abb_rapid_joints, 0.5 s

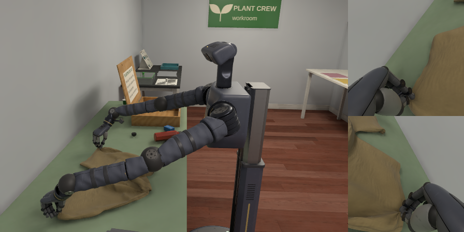R joints 69 22 -67 23 108 -55 -66, 734 -255 836, 5 7 -100, 66 75 9, 0, tips 15 47 121, 21 56 125, 4 54 124, -13 51 121, -28 52 109. L joints 66 27 -48 19 89 -52 -58, 741 363 836, 7 -5 -100, -86 51 -9, 0, tips 14 -49 121, 24 -47 124, 4 -50 125, -12 -47 121, -28 -49 109. Torso joints 696. Base. Camera 254 1288 1588, 2 -94 -33, -100 -3 2
T_ROB_R: MoveAbsJ [69.2,22.3,-67.1,23.0,107.9,-55.0,-66.0], vmax, fine, tool0;
T_ROB_R: g_MoveTo 0.0;
T_ROB_R: Set_thumb [15.3,47.3,120.9];
T_ROB_R: Set_index [21.4,55.7,125.2];
T_ROB_R: Set_middle [4.3,54.4,124.2];
T_ROB_R: Set_ring [-12.8,50.6,121.4];
T_ROB_R: Set_little [-27.6,52.5,109.2];
T_ROB_L: MoveAbsJ [66.4,26.6,-47.6,19.4,89.3,-52.1,-57.8], vmax, fine, tool0;
T_ROB_L: g_MoveTo 0.0;
T_ROB_L: Set_thumb [14.0,-48.6,120.5];
T_ROB_L: Set_index [24.5,-47.0,124.5];
T_ROB_L: Set_middle [4.2,-50.2,124.6];
T_ROB_L: Set_ring [-12.0,-47.2,121.5];
T_ROB_L: Set_little [-28.0,-49.2,109.3];
Set_torso [696.0];
Set_base [0.0,0.0,0.0];

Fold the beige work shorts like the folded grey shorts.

T_ROB_R: MoveAbsJ [69.3,19.2,-66.2,17.2,108.3,-53.8,-68.5], vmax, fine, tool0;
T_ROB_R: Set_thumb [17.3,60.9,113.9];
T_ROB_R: Set_index [20.4,42.7,119.5];
T_ROB_R: Set_middle [4.7,49.8,121.9];
T_ROB_R: Set_ring [-12.8,50.5,121.4];
T_ROB_R: Set_little [-27.5,52.9,109.3];
T_ROB_L: MoveAbsJ [70.2,21.6,-53.8,7.0,98.5,-50.7,-65.7], vmax, fine, tool0;
T_ROB_L: Set_thumb [17.7,-62.4,113.7];
T_ROB_L: Set_index [20.0,-36.9,119.7];
T_ROB_L: Set_middle [4.7,-44.3,121.7];
T_ROB_L: Set_ring [-12.1,-47.1,121.5];
T_ROB_L: Set_little [-27.9,-49.1,109.3];
Set_torso [697.0];
Set_base [-0.1,0.0,0.0];
